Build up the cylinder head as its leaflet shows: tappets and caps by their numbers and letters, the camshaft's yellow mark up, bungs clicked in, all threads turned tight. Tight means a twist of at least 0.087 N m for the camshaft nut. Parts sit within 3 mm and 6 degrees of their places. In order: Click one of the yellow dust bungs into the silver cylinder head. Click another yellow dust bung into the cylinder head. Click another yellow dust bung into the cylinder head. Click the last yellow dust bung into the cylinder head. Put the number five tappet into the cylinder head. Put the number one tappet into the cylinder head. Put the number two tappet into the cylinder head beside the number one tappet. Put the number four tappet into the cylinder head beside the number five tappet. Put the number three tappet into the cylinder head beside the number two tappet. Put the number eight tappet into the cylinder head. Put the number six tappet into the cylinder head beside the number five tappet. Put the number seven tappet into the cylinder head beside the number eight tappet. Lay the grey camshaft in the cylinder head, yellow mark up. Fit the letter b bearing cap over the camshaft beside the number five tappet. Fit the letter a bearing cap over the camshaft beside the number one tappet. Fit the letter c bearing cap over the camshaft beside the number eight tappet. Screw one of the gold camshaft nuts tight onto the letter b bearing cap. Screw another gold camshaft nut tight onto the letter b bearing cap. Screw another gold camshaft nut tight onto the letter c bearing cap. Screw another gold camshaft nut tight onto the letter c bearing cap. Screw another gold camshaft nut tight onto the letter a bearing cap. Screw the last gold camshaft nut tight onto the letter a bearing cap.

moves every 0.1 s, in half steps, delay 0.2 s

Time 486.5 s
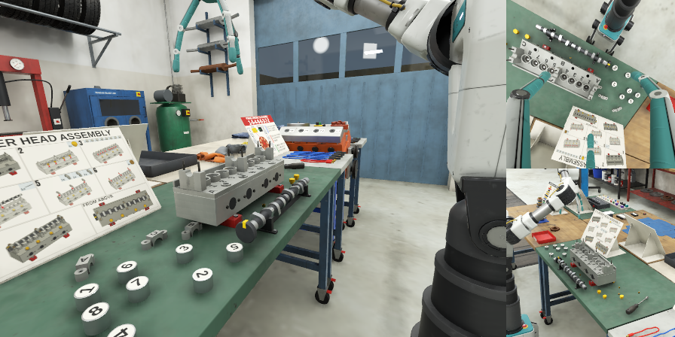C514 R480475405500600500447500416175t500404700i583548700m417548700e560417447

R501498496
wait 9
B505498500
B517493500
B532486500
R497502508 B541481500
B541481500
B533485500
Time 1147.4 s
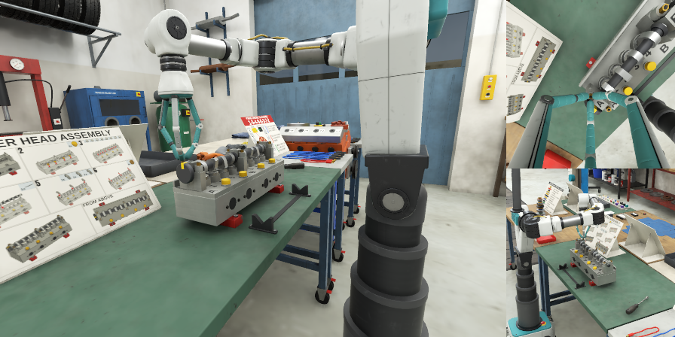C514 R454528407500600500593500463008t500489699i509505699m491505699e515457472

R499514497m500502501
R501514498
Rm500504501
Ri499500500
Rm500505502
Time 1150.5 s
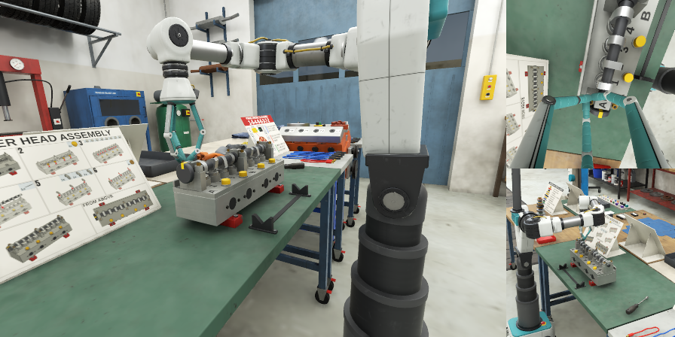C514 R454531408500600500565500424000t500497697i506503698m494493695e515458472

R495502485
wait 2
R495498485t500516493i475486487m522493490
R495492485t500505498i487494494m510500497
R495480485t500491502i502503500m495509503
R495470485t500487503i508506501m489512504
R499464487t500488503i508507502
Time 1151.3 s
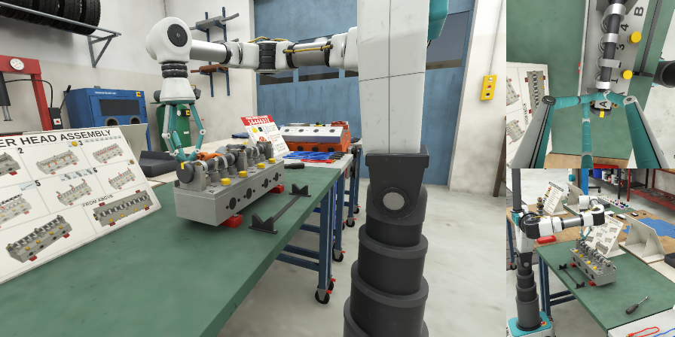C514 R454531408501600501561500421001t500497697i506502698m494492695e514458471

R502470494m496510502
Rt500499500i502501500
R502490501m501504500
Ri499500500
hold
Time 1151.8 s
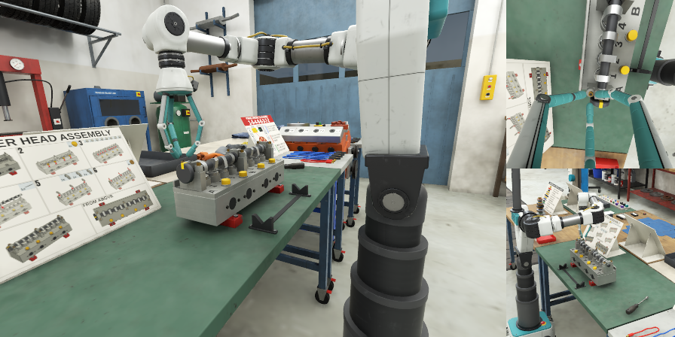C514 R453526406500600500561500421020t500483700i515508700m486508700e514455471

hold
R501476498t500497500i503501500m498501500
R506450502t500491500i508504500m493504500
R524416518t500486500i512507500m488507500
R549398539t500484500i514509500m485508500e549448542
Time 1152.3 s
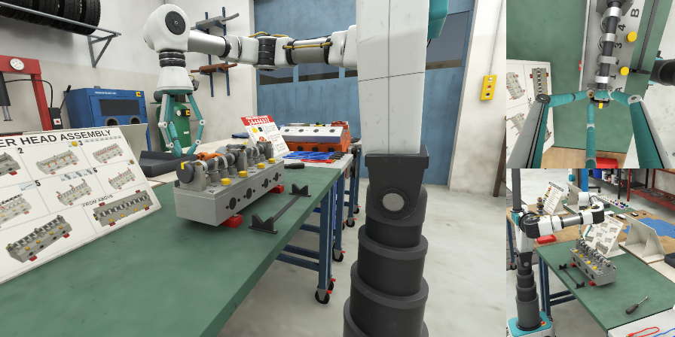C514 R454525407500600500561500421021t500483699i515508700m485509699e515455471

R568392561t500484500i514509500m485508500e570448558
R576400566e576454559
R565420557500500500500m495503500e568468549
R548442541
R527470520i501500500
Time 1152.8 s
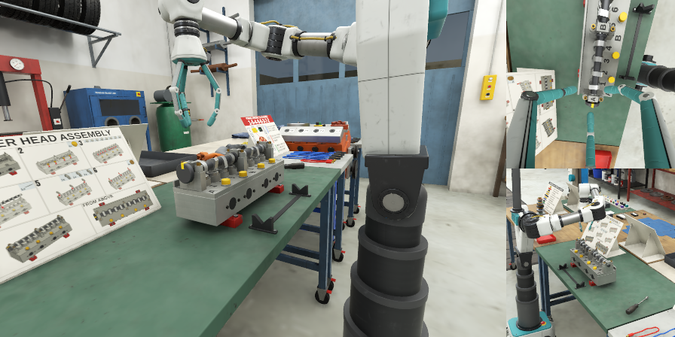C514 R463505416499600500561500421066t500460699i534520700m466519699e525445479

hold
R504494498
hold
R499498497
hold
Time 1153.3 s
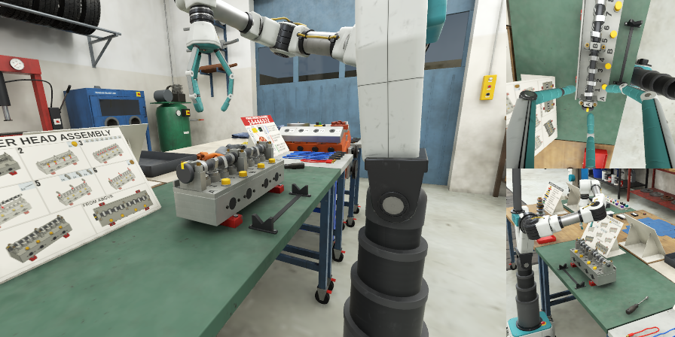C514 R470498422499600500561500421069t500459699i536521700m464520699e531442483

hold
hold
hold
hold
hold
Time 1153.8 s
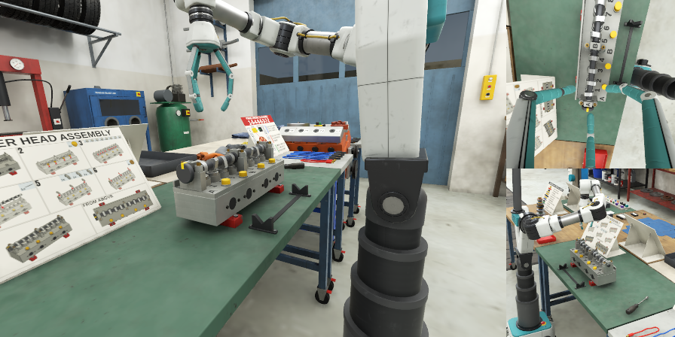C514 R470498422500600500561500421069t500459699i536521700m464520699e531442483

hold
hold
hold
hold
hold
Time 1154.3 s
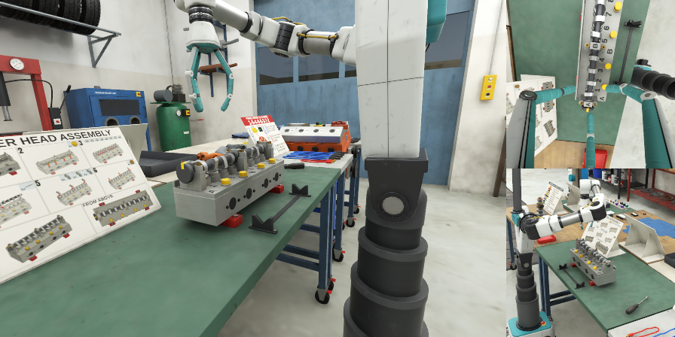C514 R470498422500600500561500421069t500459699i536521700m464520699e531442483

done
